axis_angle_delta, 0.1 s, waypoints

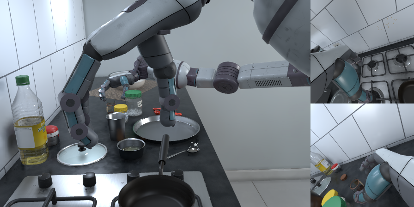R 984 -502 974, 7 88 -47, 100 -8 0, 69, tips 21 13 153, 34 103 155, 9 102 155. L 841 439 1220, 0 0 -100, -92 -38 0, 89, tips 21 -3 153, 30 -113 155, 6 -113 154. Camera 811 789 1358, -1 -95 -31, -100 2 -2

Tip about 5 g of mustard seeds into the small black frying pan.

right position: 0.2 0.7 -1.0; rotation: -0.18 -0.20 -0.96 0.3; gripper: 6.3; thumb: 0.0 0.3 0.0; index: 0.0 -0.4 0.0; middle: 0.0 -0.3 0.0
left position: 0.1 0.1 -0.1; rotation: -0.43 -0.04 -0.90 0.4; gripper: 9.0; thumb: 0.0 0.0 0.0; index: 0.0 0.0 0.0; middle: 0.0 0.0 0.0
